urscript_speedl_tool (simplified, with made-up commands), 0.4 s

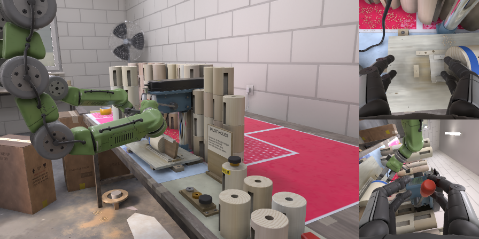R -140 193 1150, -19 -7 98, 17 -98 -4, 34, tips 18 -25 146, 18 25 146, -18 27 147, -18 -25 147. L -160 392 1390, 52 82 24, 42 0 -91, 103, tips 18 60 146, 18 -60 147, -18 -60 146, -18 59 147. Base. Camera 466, -1 22 98, 100 2 0

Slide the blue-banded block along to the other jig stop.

right: speedl(in_tool([-0.014, -0.099, -0.006, -0.20, 0.08, -0.63]), a=5)
right: rq_move(186)
right: set_thumb([0.000, 0.000, 0.000])
right: set_index([0.000, 0.000, 0.000])
right: set_middle([0.000, -0.003, -0.002])
right: set_ring([0.000, 0.000, 0.000])
left: speedl(in_tool([0.000, 0.000, 0.000, 0.00, 0.00, 0.00]), a=5)
left: rq_move(44)
left: set_thumb([0.000, 0.000, 0.000])
left: set_index([0.000, 0.000, 0.000])
left: set_middle([0.000, 0.000, 0.000])
left: set_ring([0.000, 0.003, 0.000])
set_base([0.000, 0.000, 0.000])
